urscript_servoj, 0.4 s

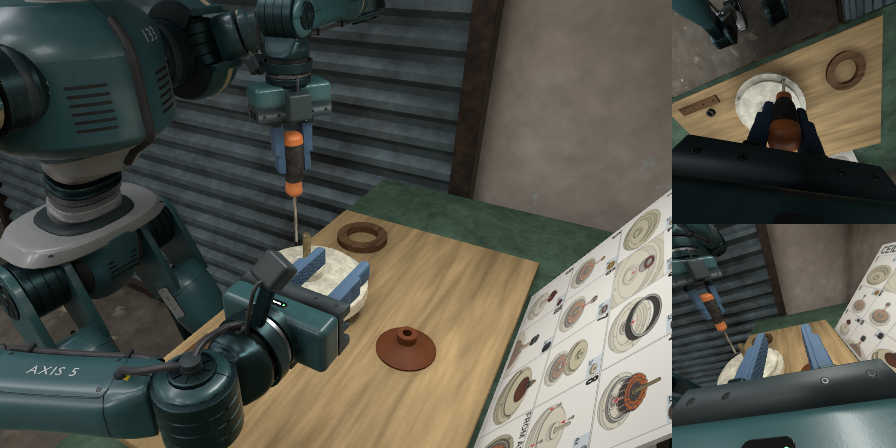R joints 55 39 -56 72 -29 65 -88, 542 -91 1021, -1 100 0, 100 1 0, 44. L joints 110 35 -94 120 -73 89 -130, 351 98 1036, 1 1 -100, 56 83 1, 29. Torso joints 383. Base. Camera 760 -464 1318, -44 75 -49, 86 51 0
servoj([0.9639, 0.6758, -0.9712, 1.2621, -0.5099, 1.1405, -1.5428]) # right
rq_move(153) # right
servoj([1.9152, 0.6195, -1.6408, 2.0989, -1.2707, 1.5503, -2.2685]) # left
rq_move(188) # left
set_torso([0.383])
set_base([0.000, 0.000, 0.0000])

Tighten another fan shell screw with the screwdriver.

servoj([0.9644, 0.6762, -0.9712, 1.2634, -0.5100, 1.1399, -1.5421]) # right
servoj([1.9934, 0.6148, -1.7160, 2.0944, -1.2318, 1.4990, -1.4599]) # left
rq_move(255) # left
